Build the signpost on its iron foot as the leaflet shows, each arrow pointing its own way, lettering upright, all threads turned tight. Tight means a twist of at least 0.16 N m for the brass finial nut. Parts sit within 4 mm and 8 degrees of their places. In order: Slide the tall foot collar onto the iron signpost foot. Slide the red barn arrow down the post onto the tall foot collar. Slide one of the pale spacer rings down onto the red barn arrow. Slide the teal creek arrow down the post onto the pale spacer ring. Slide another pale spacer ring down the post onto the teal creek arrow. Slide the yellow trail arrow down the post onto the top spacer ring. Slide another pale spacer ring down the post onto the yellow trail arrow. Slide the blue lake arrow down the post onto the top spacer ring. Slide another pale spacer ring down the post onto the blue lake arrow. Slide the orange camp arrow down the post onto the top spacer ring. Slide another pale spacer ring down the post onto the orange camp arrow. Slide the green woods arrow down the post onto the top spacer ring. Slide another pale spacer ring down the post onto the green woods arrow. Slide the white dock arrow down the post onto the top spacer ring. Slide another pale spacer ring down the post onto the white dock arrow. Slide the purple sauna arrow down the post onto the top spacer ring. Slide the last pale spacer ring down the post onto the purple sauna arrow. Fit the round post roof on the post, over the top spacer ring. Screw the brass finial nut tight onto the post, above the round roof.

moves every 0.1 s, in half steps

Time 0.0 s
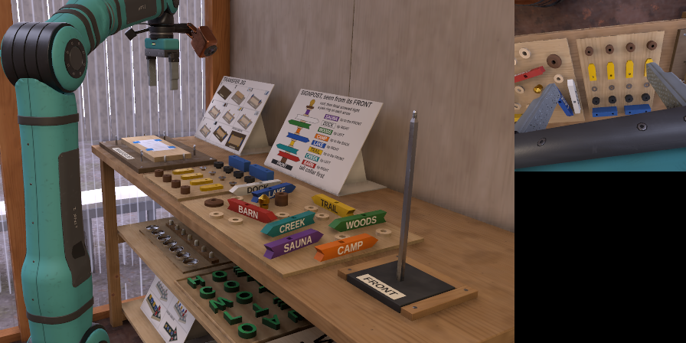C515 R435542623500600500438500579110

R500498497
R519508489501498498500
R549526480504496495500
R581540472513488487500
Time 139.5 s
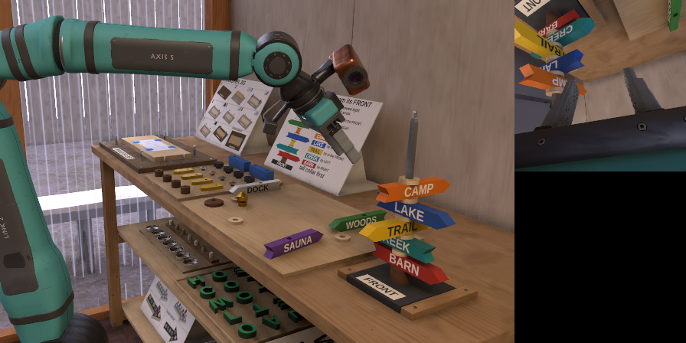C515 R543562501560578516474501597051

R488594637499474513495
R504600635497474512500
R515600632498474513500
R526604628496474512500
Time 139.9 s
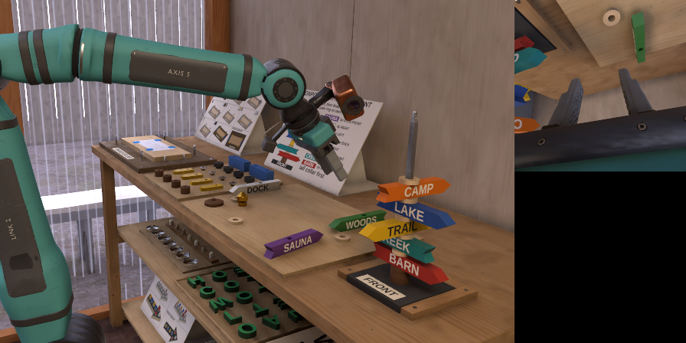C515 R542575521553582521462501593046

R536604624497476513500
R544604613497478509500
R549602603498484507500
R548594581
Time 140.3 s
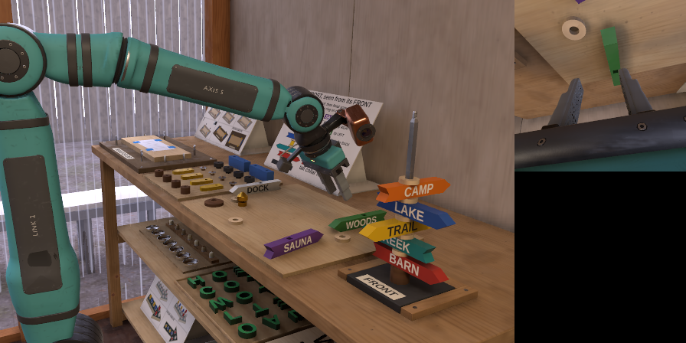C515 R549595543544586525450500586046

R539580559
R524552532501498502500
hold
hold
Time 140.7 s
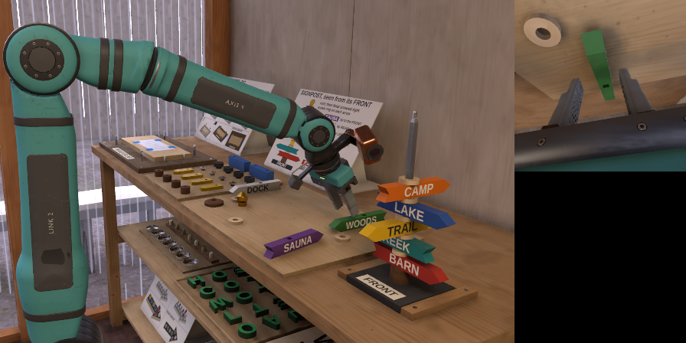C515 R554605550542587526448500585046

hold
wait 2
R500500500
hold
hold
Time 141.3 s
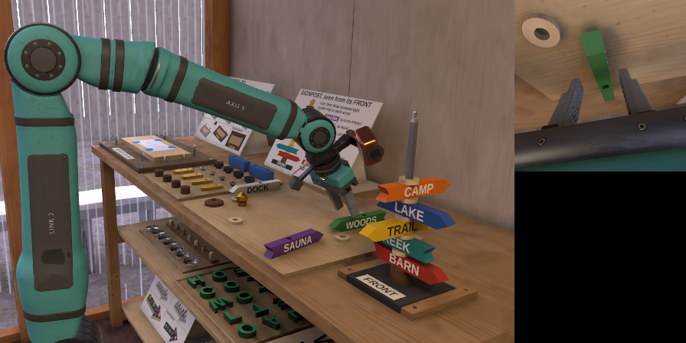C515 R554606550542587526448499585046

R508518507
R515536513499502498500
R522550516
R521544514
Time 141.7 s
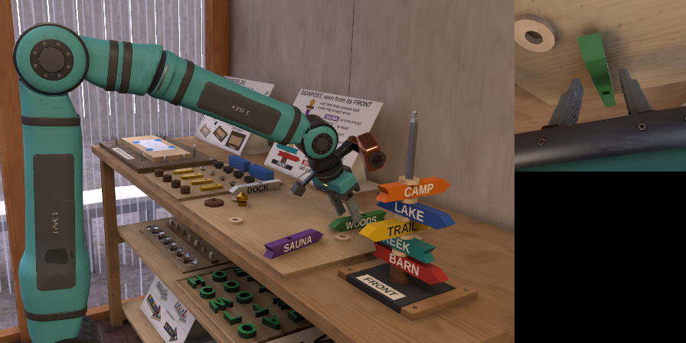C515 R557610552543587526448500586046

R513528507
R507512505
hold
hold
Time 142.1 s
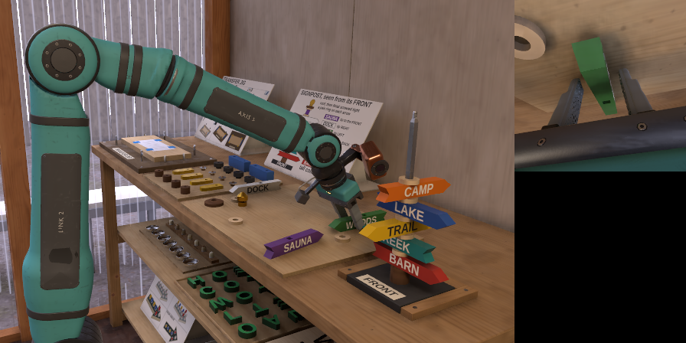C515 R559614553543587526449500586046

hold
R497496500500500500460
R497496500500500500460
R499496498500500500462
R499498498
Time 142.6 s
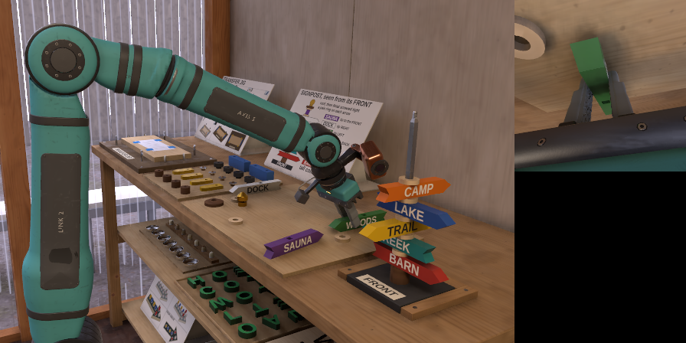C515 R559614553543587526449500586021

R499494498
R502470499
R506440495
R516402485500506500500
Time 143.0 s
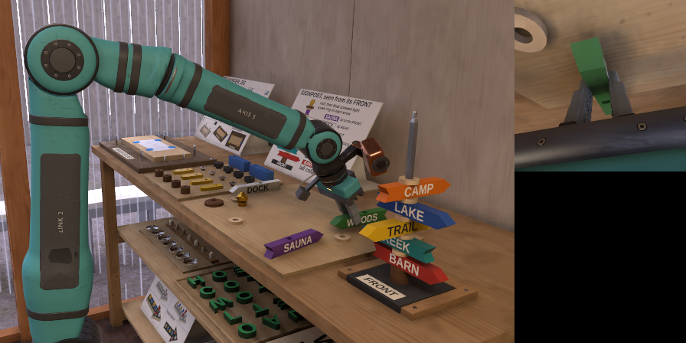C515 R559612553543587526449500586021

R523378471500516500500
R531366459500532500500
R536366449500548500500
R534376442500562500500
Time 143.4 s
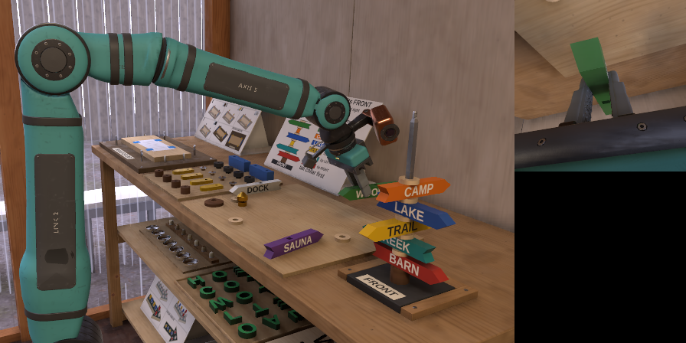C515 R564591547545587520461499592021

R531382436499568499500
R527386432498572499500
R523388429498572499500
R518390426498572499500
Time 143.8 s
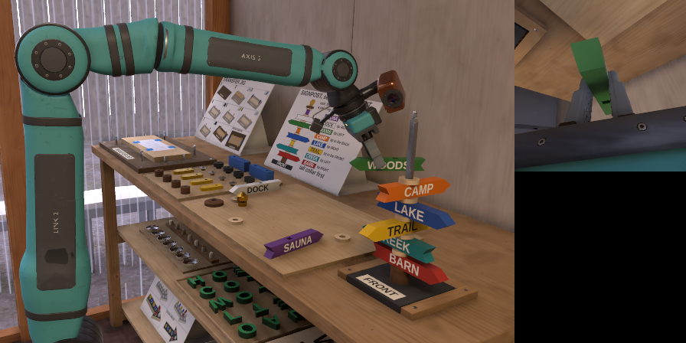C515 R568574538549587503494499600021

R514394422498572499500
R506394419498572499500
R499396414498574500500
R492398411498574500500
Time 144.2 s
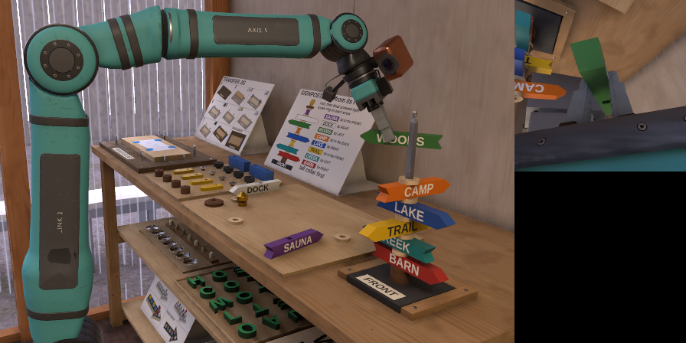C515 R571555523546587481539499592021

R487402408498574500500
R481406406498572500500
R473410400498568500500
R467416391498560501500
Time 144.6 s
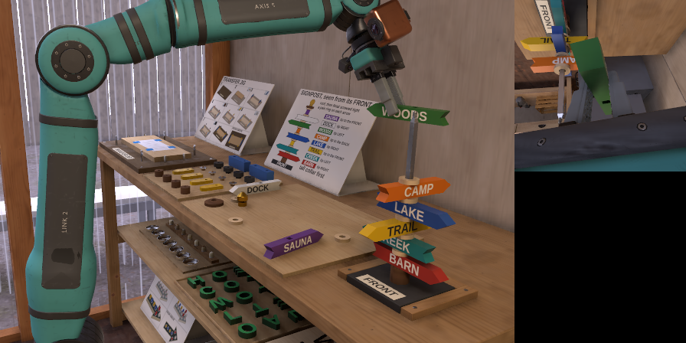C515 R569541510536587466569499572021

R465428384498548501500
R470452390498530501500
R479476405
R488492437
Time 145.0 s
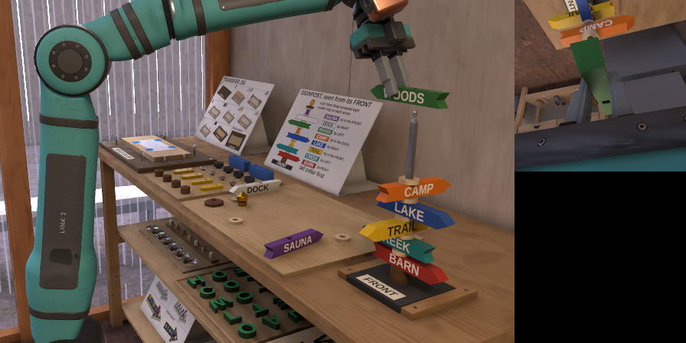C515 R564530490526587458586500552021

hold
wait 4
R497496500
hold
hold
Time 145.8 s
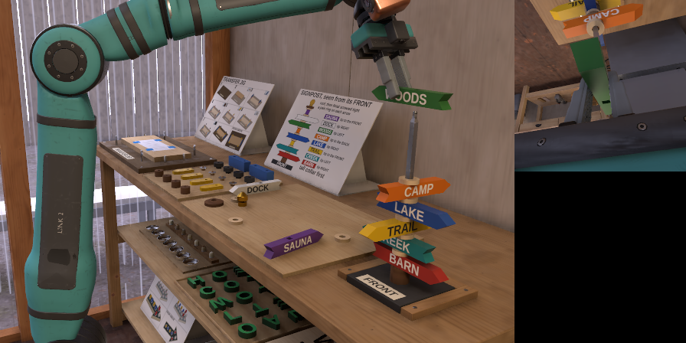C515 R563530486526587457586500551021

R497506500500502500500
R497514500
R497526500
R496532501
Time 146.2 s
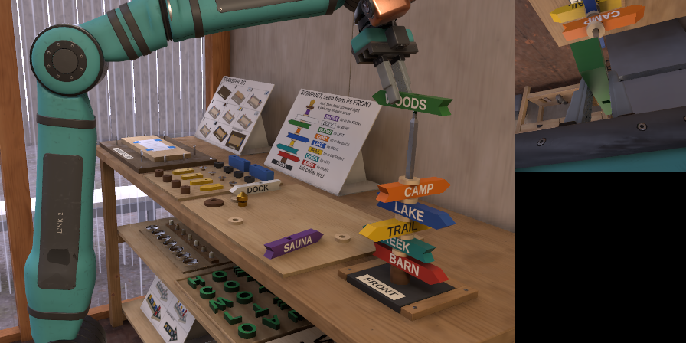C515 R563533486525587457586500551021

R496538501
R496542501
R497550500
R497556500
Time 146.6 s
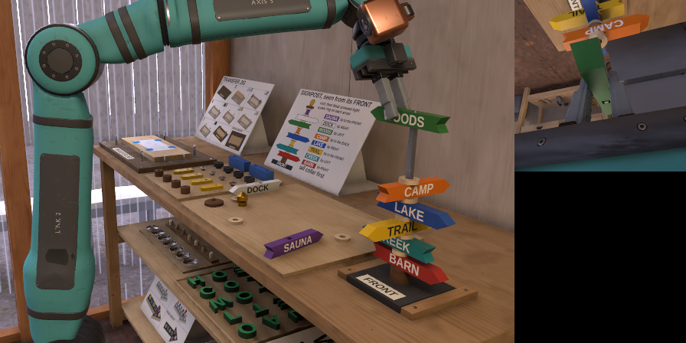C515 R563541486525587457586500551021

R497566500
R497572500
R497580500
R497580500
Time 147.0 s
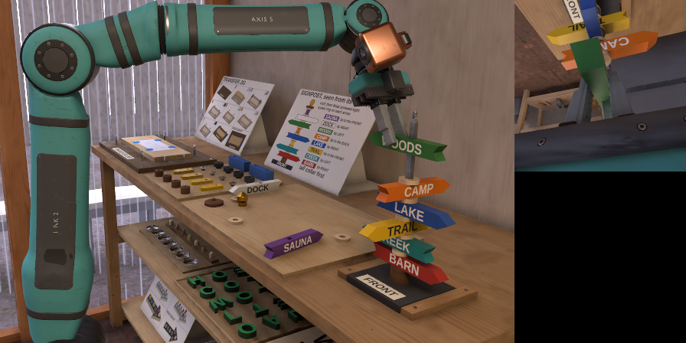C515 R563553486525587457586500551021

R497572500
R497558500
R497536500
hold
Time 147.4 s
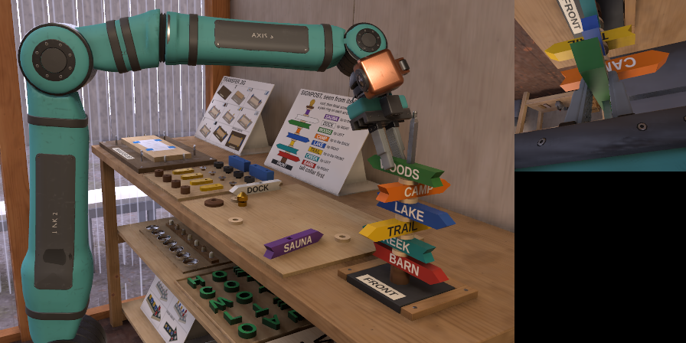C515 R563563486525587457586500551021

hold
hold
R497498500501500502523
hold
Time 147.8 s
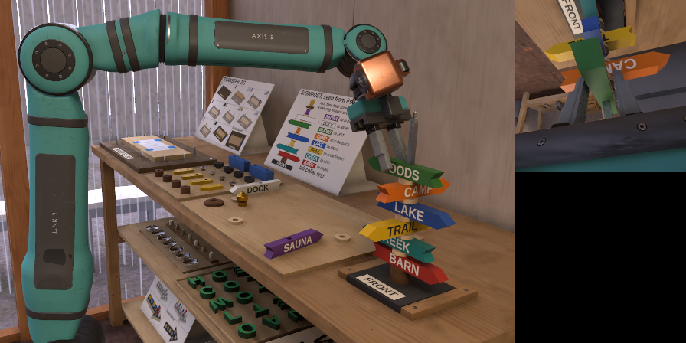C515 R563563486525587457586500551042

hold
hold
R492482512
R480454532
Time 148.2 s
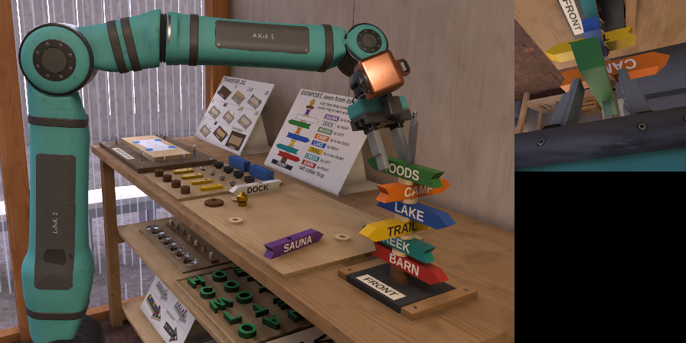C515 R563562487525587457586501551044

R464446566499496498500
R446462601496486495500
R439502625492476494500
R439544632491464492500
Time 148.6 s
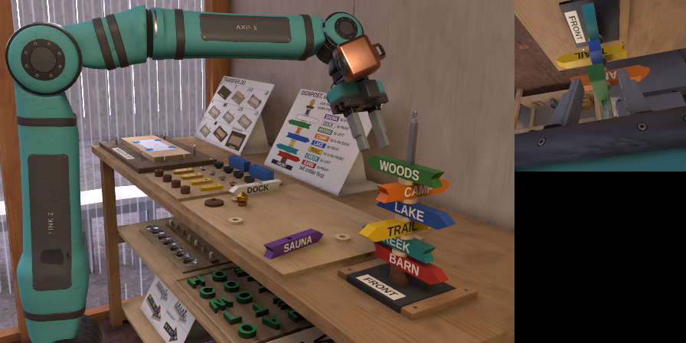C515 R555557503530585457582500557044

R446578625490458490514
R451602616490452490500
R459616605490452487508
R463628597491450487500
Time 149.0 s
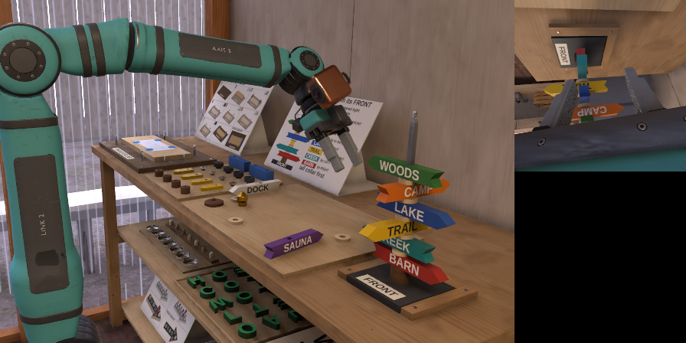C515 R548571520544581460567500574060

R471636586491454486500
R477642573494458490500
R487636557495470491500
R497620536499482496500
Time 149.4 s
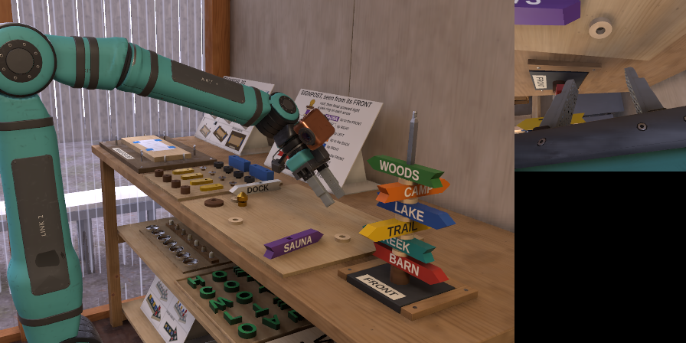C515 R545596533559575469547501588060

R502588518
R501550506502496500500
hold
hold
